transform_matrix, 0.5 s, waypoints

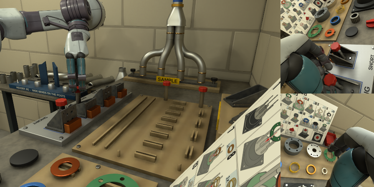R 774 -60 322, 0 0 -100, 100 -1 0, 119, tips 21 -14 152, 30 130 154, 6 130 155. L 583 337 106, -1 0 -100, -90 43 1, 37, tips 22 -29 153, 34 -87 154, 9 -86 155. Base. Camera 1164 32 295, -66 68 -33, 71 70 2
right matrix: 0.012 1.000 -0.001 0.774 1.000 -0.012 0.002 -0.060 0.002 -0.001 -1.000 0.322; gripper: 0.119; thumb: 0.021 -0.014 0.152; index: 0.030 0.130 0.154; middle: 0.006 0.130 0.155
left matrix: -0.427 -0.904 -0.015 0.583 -0.904 0.427 -0.002 0.337 0.008 0.013 -1.000 0.106; gripper: 0.037; thumb: 0.022 -0.029 0.153; index: 0.034 -0.087 0.154; middle: 0.009 -0.086 0.155
base: 0.000 0.000 0.000

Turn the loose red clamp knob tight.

left matrix: 0.336 -0.942 -0.004 0.584 -0.942 -0.336 0.002 0.336 -0.003 0.003 -1.000 0.107; index: 0.034 -0.086 0.154
